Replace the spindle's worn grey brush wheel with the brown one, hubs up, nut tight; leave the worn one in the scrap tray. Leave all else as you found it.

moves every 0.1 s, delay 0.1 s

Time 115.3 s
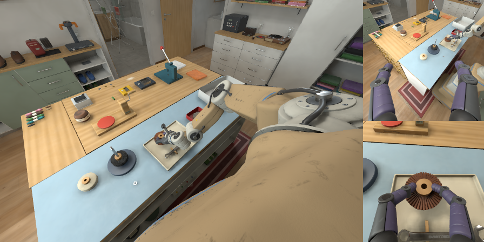C548 R471660369447564556573500568029t500478645i500523646e541574352 L359563211513551585599491490126t500575646i500426647e399534136 E458548

R496465503
R496464503
R496465503
R497464503
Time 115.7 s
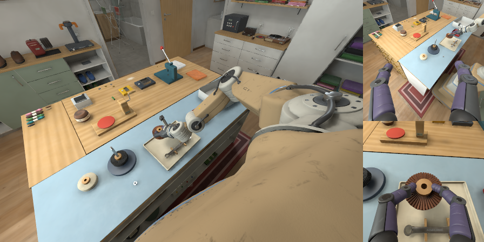C548 R470645369447564556573500569029t500478645i500523646e546564356 L358563211513551585599491490126t500575646i500426647e399534136 E458548

R497465503
R498465502
R498467502
R498472502
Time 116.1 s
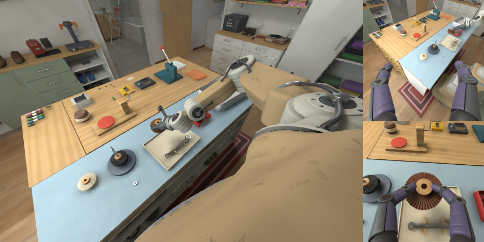C548 R470628369447564556572500569029t500478645i500523646e552557358 L358563211513551585599491490126t500575646i500426647e399534136 E458548

R498481503
R499492503
hold
hold
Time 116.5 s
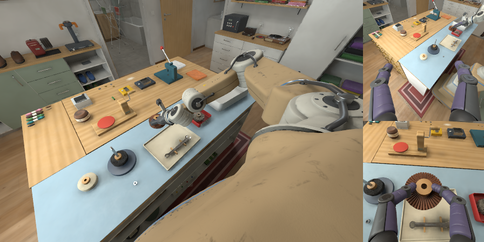C548 R470624369447564556573500569029t500478645i500523646e553554358 L358563211513551585599491490126t500575646i500426647e399534136 E458548

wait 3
R499503502
hold
R500503503
hold
hold
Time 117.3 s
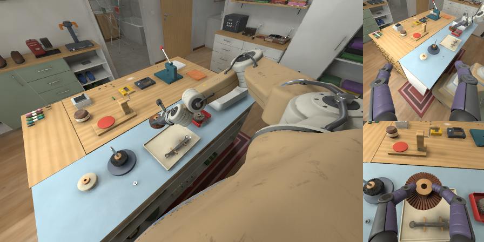C548 R471624369447564556573500569029t500478645i500523646e553555358 L358563211513551585599491490126t500575646i500426647e399534136 E458548

B500502503
B499507513
B498514528
B497522543
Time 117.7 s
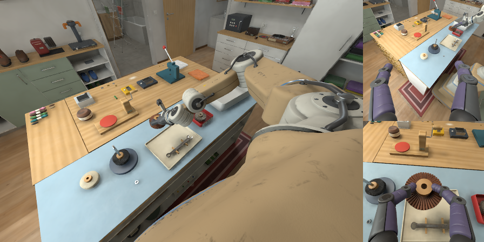C548 R470625368447564556573500569029t500478645i500523646e552555357 L358562211513551585599492490126t500575646i500426647e399534134 E458548

B496529556
B495535564
B495539572
B494540576
